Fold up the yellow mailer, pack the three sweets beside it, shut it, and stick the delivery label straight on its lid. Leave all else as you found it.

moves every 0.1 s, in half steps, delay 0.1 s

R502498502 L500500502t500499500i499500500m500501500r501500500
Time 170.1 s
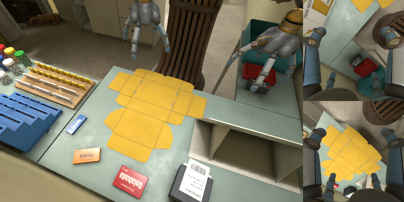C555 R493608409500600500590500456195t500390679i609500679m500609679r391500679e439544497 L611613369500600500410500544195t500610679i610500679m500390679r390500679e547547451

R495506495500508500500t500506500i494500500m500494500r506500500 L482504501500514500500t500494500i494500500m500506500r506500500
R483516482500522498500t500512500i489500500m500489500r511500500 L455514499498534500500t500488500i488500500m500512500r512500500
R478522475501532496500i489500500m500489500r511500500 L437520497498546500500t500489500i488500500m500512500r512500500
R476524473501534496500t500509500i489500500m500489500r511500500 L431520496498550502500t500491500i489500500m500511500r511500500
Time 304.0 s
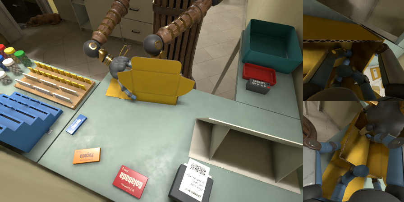C555 R486655390580556477470503405147t500439676i590500679m500606678r526500613e472577493 L533659373544587478563488577052t500545684i522500679m505474680r529498609e575576459

Lt500475490i511498503m490485505r496504510
Li512498503r496504512
Lt500490497i513499504m489485504
L514538504
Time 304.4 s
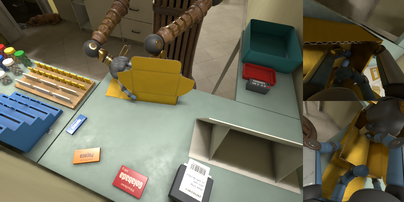C555 R486655390580556477470503405147t500439676i590500679m500606678r526500613e472577493 L533659374544587477564488576037t500528677i522498679m505471681r528497606e576576460

L514522504
L514506504
L513490502
L512476505512498511500t500519507i513505504m500490503r496504511
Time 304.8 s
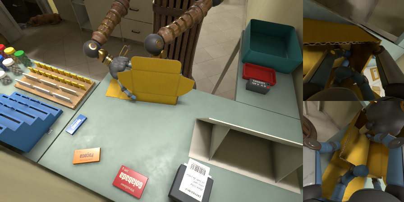C555 R486655390580556477470503405147t500439676i590500679m500605678r526500613e472577493 L533659374544587478564487576040t500526678i523497679m502467682r528497607e576576460

Rt500499500m499494502 L507472508520512523500t500526508i514507504m501492502r496505511
Rm500492503 L502478512522524531500t500526508i511504502m505498501r496504510
Rm501491504 L500486513522528531500t500503500i506499500m502502498r499501502
Rt500502499m501491504 L499492509516520522500t500489496i504497499m499498498r501498496
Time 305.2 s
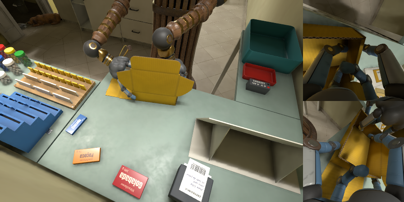C555 R486655390579556476469503405149t500436676i590500679m499604678r526500613e472578495 L534654376530594485573488567071t500547685i539503683m503456685r524503619e583578464

Rt500506498m502490503 Lt500485495i504498499m497495499r502497494
Rt500509497 Lt500490496i503499499m497495499r502498495
L500500500500500500500t500495498i502500499m498498499r501499497
Rt500505500m499500498 L501500502t500497499i500500498m499500498
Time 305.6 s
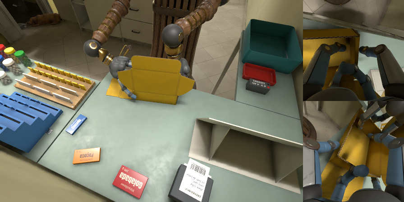C555 R486655390579556475468503405148t500435675i590500679m501602680r526500613e473577495 L533653377519598489580491559062t500535680i544500682m502454684r525501615e585578465

Rt500507501m497501498 Li499500498m499501498
Rt500509501m496501498 Li498500498m499502498
Rt500510501m497498500 Lm499503497
Rm498493502 L503504503m500503498
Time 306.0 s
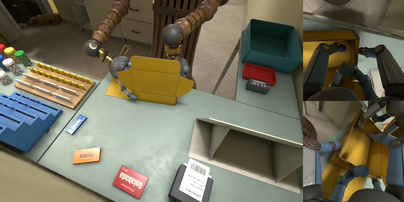C555 R486655390579556476468503405149t500438676i590500679m499606677r526500613e473577495 L533653377519598489580491559058t500532679i543500680m500455681r525500614e585578465

Rt500506498m500489504
hold
Li500500499
hold
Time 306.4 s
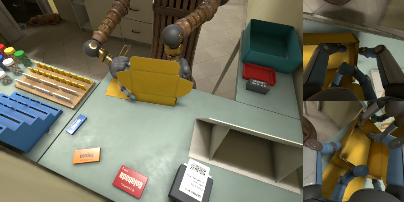C555 R486655390579556475468503405148t500440677i590500679m498607677r526500613e472577495 L534654377519598489580491559055t500532679i542500679m500458679r525500614e586578465

R504500501 L502500499
R505500496500502500500 L503500491500502500500
R507500489500504500500 L505498482500504500500
R510500484500506500500 L507498475500506500500
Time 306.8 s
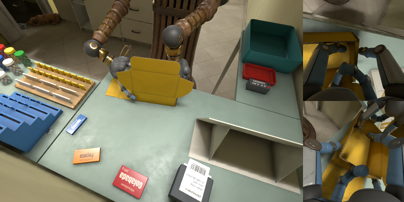C555 R486655389579556474467503406148t500439676i590500679m499606677r526500613e473577495 L534654375519598489581491559055t500532679i542500678m500458679r525500614e585578465

R512500484500506500500 L506500473500506500500
R510500486500506500500 L505500475500506500500
R507500489500506500500 L505500484
R504500494 L504500492500502500500
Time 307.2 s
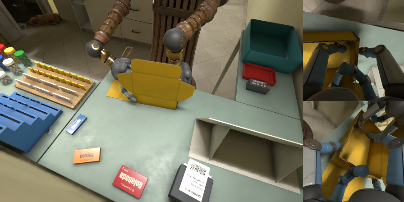C555 R488655386578556471463503407148t500439676i590500679m499606677r526500613e473577495 L535654370519598489583490555055t500532679i542500678m500458679r525500614e583577462

hold
hold
L503498501
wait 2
L500496500
hold
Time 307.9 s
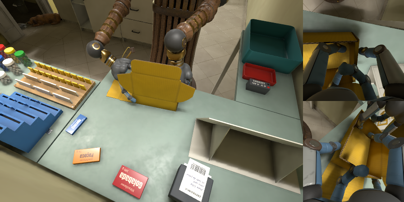C555 R488655385578556470462503407148t500439676i590500679m499606677r526500613e473577495 L535654369519598489583490555055t500532679i542500678m500458679r525500614e583577462

hold
L503500501
hold
Rt500482501m500510497
Rt500478500m500514494
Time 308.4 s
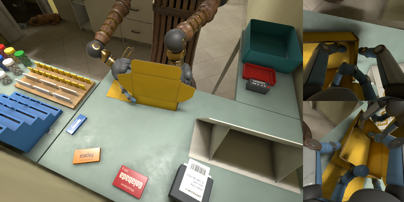C555 R488655385578556470462503407148t500439676i590500679m499606677r526500613e473577495 L535653369519598489583490555055t500532679i542500678m500458679r525500614e583577461

Rt500478500m500515494
Rt500486500m500508497
Rt500495502m500499501
Rt500498502m500495502
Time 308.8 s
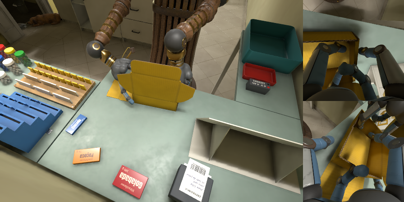C555 R488655385578556470462503407187t500414677i590500679m499621672r526500613e473577495 L535653369519598489583490555055t500532679i542500678m500458679r525500614e583577461

Rt500497502m500495502
Rt500495501
Rt500494501
Rt500494500
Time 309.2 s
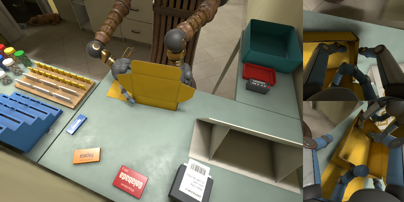C555 R488655385578556470462503407186t500410679i590500679m499616674r526500613e473577495 L535653369519598489583490555055t500532679i542500678m500458679r525500614e583577462

Rt500494500
Rt500494500
Rt500494500
R490498501501496504500t500495500 L501494502
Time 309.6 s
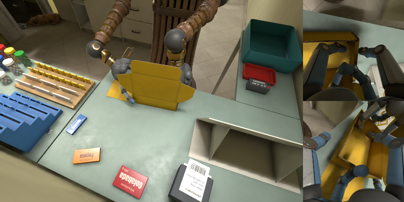C555 R488655385578556470462503407193t500402679i590500679m499615674r526500613e473577495 L535653369519598489583490555055t500532679i542500678m500458679r525500614e583577461

R453492498504488513500 L501476502501504504500
R421484496508480525500t500496500m500500501 L500460500501506508500
R410472501510480530500t500496499m501500501 L501456497501504508500
R417458510510486532500t500496499 L502456499502502508500
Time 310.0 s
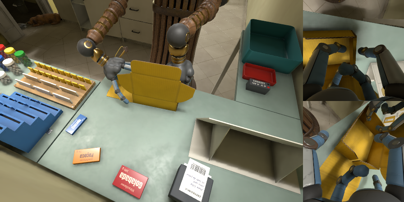C555 R476654385573566480471503404195t500397679i590500679m499616675r526500613e470576489 L535648369515598489585493552055t500532679i542500678m500458679r525500614e584577462

R432440518511492534500t500497500m501500501 L503454501502502508500
R448424521510496532500t500498500 L503454503502502508500
R467412523509498529500 L503456501502500508500
R481420521507500523500t500499500 L501462502502500508500
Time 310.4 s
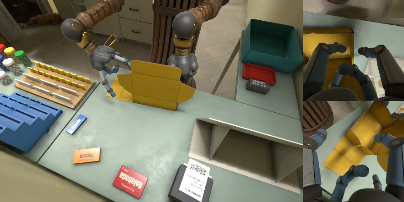C555 R462641389556582488475503403195t500393679i590500679m500616676r526500613e470576489 L535638369509599490586497551055t500532679i542500678m500458679r525500614e585578463

R493454511504500513500 L500478500
hold
R501498502
R501498502
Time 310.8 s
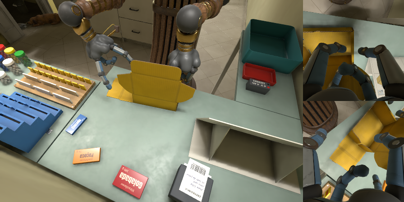C555 R460633391549587490475503403195t500392679i590500679m500616676r526500613e471577491 L535634368506599491586499551055t500532679i542500678m500458679r525500614e585578463

hold
L503498503
L501498504
hold
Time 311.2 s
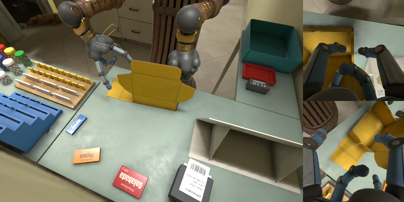C555 R460632391549587490475504403195t500392679i590500679m500616676r526500613e471577491 L535634369507599491586499551055t500532679i542500678m500458679r525500614e585578463

hold
R494500500496486508500t500506500m500492503r496500511 L490500503501500504500t500499499m500502499r497500512
R485500499492472513500t500521500i495500499m500486503r453500557 L483500505503500510500i494500500m500507499r445500564
R483500499490466516500t500525500i489500499m500482502r433500564 L479500507504500511500i489500501m500511500r444500564
R484500501490466516500t500524500i489500500m500486501 L479500507504500511500t500495498i495500498m500506498r452500546
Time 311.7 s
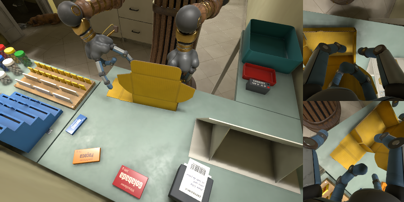C555 R458633390546589493485500401190t500400679i589500679m500610678r520500629e470576490 L532634369503600492586501551052t500531679i541500678m500459679r520500632e585578463

R484502501488468516500t500519500i487500500m500488500 L479500507506500511500t500500501i499500500m500500501r475500513
R482502502488468516500t500515500i487500500m500488500 L479502507506500511500i497500500m500503500
R484502501490468516500t500512500i488500500m500488500 L477502507504500511500t500498500i493500499m500506499r503500499
R484502501490468516500t500512500i488500500m500488500 L479500507504500511500t500492495i485500494m500515494r513500494
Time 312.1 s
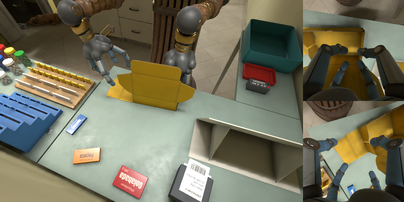C555 R453634390537593495511491401145t500428679i574500679m500592679r460500678e470576489 L527635370496600496586506551046t500530679i536500678m500465679r471500678e584577462

R484504501491468518500t500512500i488500500m500487500 L478500505504500511500t500501500i498500500m500502500r499500501
R484508501491470518500t500512500i488500500m500487500 L478500505504500511500
R485516500491470518500t500512499i488500500m500488500 L479502507504500511500
R486526502492472520500t500513499i488500500m500488500 L479502507504500511500
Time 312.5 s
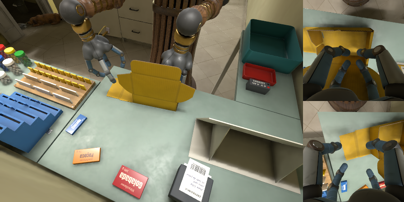C555 R449635390526596496536487407115t500442679i560500679m500577679r459500678e470576489 L521635371487599498585512551037t500529678i528500677m500472677r473500678e584577461

R492542502495482518500t500512500i488500500m500488500 L479500507504502511500
R500552500500492515500t500504500i489500500m500488500 L480500504503502510500
R503536501t500504500i495500500m500488500 L489500504502500506500
Rt500502500i496500500m500488500
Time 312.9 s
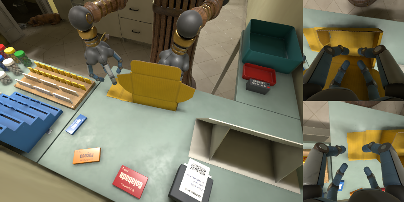C555 R447644390515599497550490414088t500456679i546500679m500563679r458500678e472577491 L516636372480598501584516551042t500531679i531500678m500470678r470500679e584577461

Rm500488500 L501498502
Rm500488500
Ri499500500m500499500r501500500
Rt500504499i494500498m500497499r505500499
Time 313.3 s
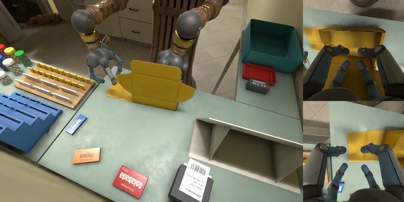C555 R447646390514599497550490414072t500458679i543500679m500549679r458500678e472577491 L516636373479598502584517551042t500531679i531500678m500470678r470500679e584577461

Rt500500501i499500500m500498500r499500500
Rt500499500i501500500m500496500
Rm500496501r497500501
Rt500500499i501500500m499500500r499500500
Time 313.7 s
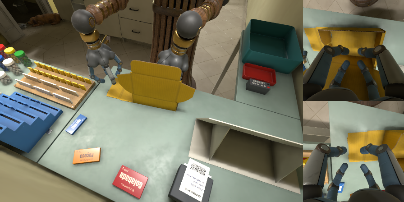C555 R447646390514599497550490414068t500459679i541500678m500546679r459500678e472577491 L516636373479598502584517551042t500531679i531500678m500470678r470500679e584577461

Rt500500501i501500500m500497500r499500500
R503500501t500500501 L501504502
R503508501 L501528502
R501516502 L503554501
R501520502t500500499 L503566501
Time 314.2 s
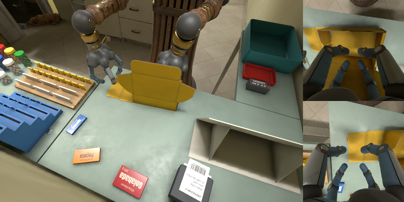C555 R447646390514599497550490414065t500458679i542500678m500543679r458500678e472577491 L516638373479598502584517551042t500531679i531500678m500470678r470500679e584577461

R501522502 L501566502
R502522499 L501566502
R503520501 L503564503
R501520502 L503546503
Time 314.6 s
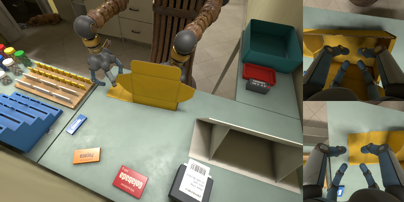C555 R447651390514599497550490414065t500458679i543500678m500542679r457500678e472577491 L516653372479598502584517551042t500531679i531500678m500470678r470500679e584577461

R501520502 L501526502
R501520502 L501518502
R503520501 L501522502
R500512500 L498522501r499500500
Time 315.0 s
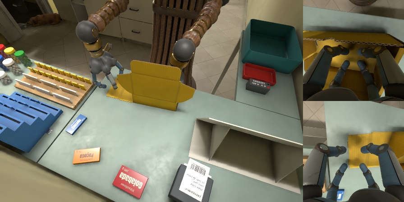C555 R447656390514599497550490414065t500458678i543500678m500542679r457500678e472577490 L516660373480598502584516551040t500529678i531500678m500470678r470500679e583577460

R499504498
L498520501t500504503
Lt500505503r498501501
Lt500503502i497500499m500503499r501501500
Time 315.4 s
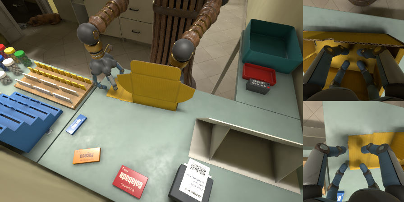C555 R447658390514599497550490414065t500458678i543500678m500542679r457500678e471576490 L516660373481598502584515552039t500528677i531500678m500470678r470499678e583577460

Lt500499500i493500497m500507497r506501498
R502508499 Lt500498500i492500497m500508497r507501498
R502520499 Lr506501497
R508522499 Lr503500499
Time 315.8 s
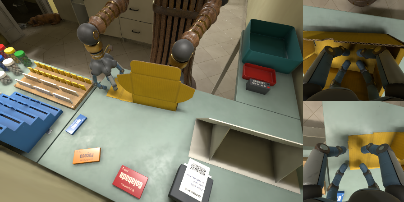C555 R447659390514599497550490414065t500458678i543500678m500542679r457500678e471577490 L516661372481598502584515552031t500525675i525500676m500475676r475500676e583577459

R516510499 Li499500500m500501500r501500500
R518502498496500489500m500499500 Lt500509505i508500503m500492503r492500504
R507498502492500469500t500502499i495500498m500494498r504500499 Lt500511506r490500504
R496488506487500454500t500506498i490500497m500490497r510502497 Lt500513507r488500505
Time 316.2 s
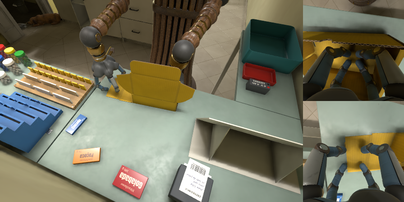C555 R449660389516599496550489414065t500458678i543500678m500542679r457498678e471576489 L516661372480598502584516551026t500522674i524500676m500476676r477500675e583577460

R494478506485500448500t500508497i489500496m500489496r512502496 Lt500514507r488500505
R501468502488500456500m500492497r513502496 Lt500514508r488500505
R512460498493500473500t500504499i499500500m500499500r508502498 Lt500515507r488499504
R526456496497500484500i503500502m500503502r502502500 Lt500515507r488499504
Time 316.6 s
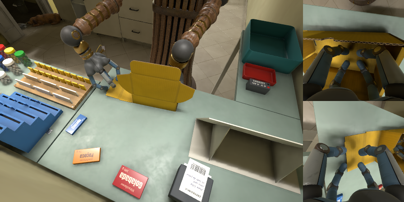C555 R447656390546588488543466416053t500459678i532500675m500532675r462498677e467576487 L515660372481598501584516551037t500526676i531500678m500470678r472501677e583577460

R536456495498500486500t500499502i510500504m500511504r491501504 Lt500515507r489499504
R544460492496500480500 Lt500516507
R549468490495502477500 Lt500517507
R535478497496502487500 Lt500518507r491499504
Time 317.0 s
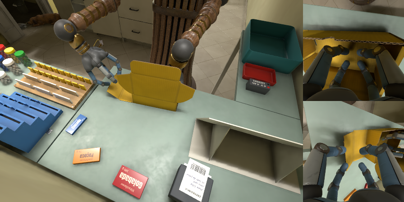C555 R451645389554583487540460417062t500457679i539500678m500539678r460500678e466575487 L515660372480598501584516551038t500527677i531500678m500470678r469500678e583577459

R501486504499502504500 Lt500518507
R472510511503502516500r497499500 Lt500519507
R456548514505502522500r499499500 Lt500520507
R462570512504500518500 Lt500521507
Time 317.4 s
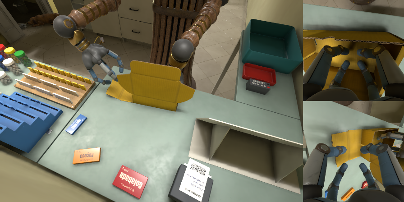C555 R452643389553584487540461417064t500458679i542500679m500542679r458500679e467576488 L515660372480598501584516551038t500527678i531500678m500470678r469500679e583577459

R485570505t500500499
R500550500 Lt500521507
R504522501500502500500 Lt500521507
Lt500521507
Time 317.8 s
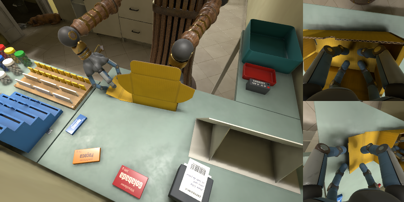C555 R447657390547587489543466416064t500458679i542500679m500542679r457500679e466575486 L515660372480598501584517551039t500528678i531500678m500470678r469501679e583577459

Lr492497504
Lt500521507
R513498496498500494500
R532500490495500485500
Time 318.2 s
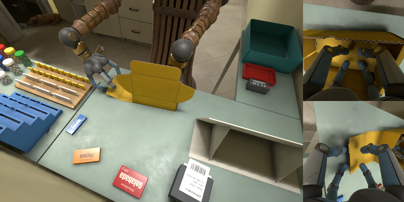C555 R447658390547587488542466416064t500458679i542500679m500542679r457500679e466575487 L515660372480598501584517551040t500529678i531500678m500470678r469501679e583577459

R546500487495500477500 Lt500521507
R555498487493500473500 Lr492496503
R551488488493500477500
R537472492496500487500t500500501 Lt500522507
